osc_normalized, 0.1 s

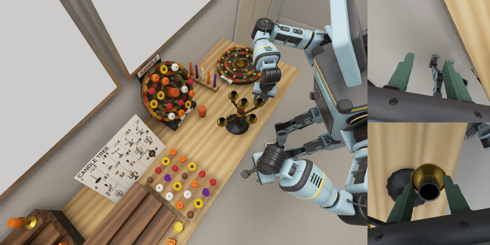R 396 -64 176, 0 0 -100, -94 34 0, 43. L 519 361 270, 0 0 -100, 10 -99 0, 44. Base. Camera 750 533 1113, 8 -46 -88, -99 3 -11

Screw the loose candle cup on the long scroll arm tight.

[0.000, 0.000, 0.000, 0.000, 0.000, 0.000, 0.94, 0.000, 0.000, 0.000, 0.000, 0.000, 0.000, 0.19, 0.000, 0.000, 0.000]
